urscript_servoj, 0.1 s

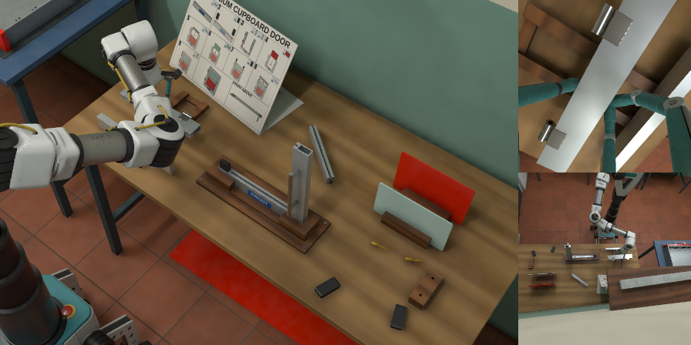R joints 60 18 -79 86 59 -88 -116, 593 -7 87, 2 0 -100, -100 -3 -2, 29, tips 0 -41 198, 4 10 193, -3 10 193. Torso joints 419. Base. Camera -289 -1085 1569, 48 38 -79, 62 -79 0
servoj([1.0417, 0.3103, -1.3719, 1.5016, 1.0332, -1.5427, -2.0275])
rq_move(213)
set_thumb([0.000, -0.041, 0.198])
set_index([0.004, 0.010, 0.193])
set_middle([-0.003, 0.010, 0.193])
set_torso([0.419])
set_base([0.000, 0.000, 0.0000])

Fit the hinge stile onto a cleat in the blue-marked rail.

servoj([1.0589, 0.4858, -1.4097, 1.8162, 0.8815, -1.5104, -2.0989])
rq_move(176)
set_thumb([0.000, 0.023, 0.174])
set_index([-0.033, -0.020, 0.166])
set_middle([0.034, -0.020, 0.166])
set_base([0.000, 0.000, 0.0001])
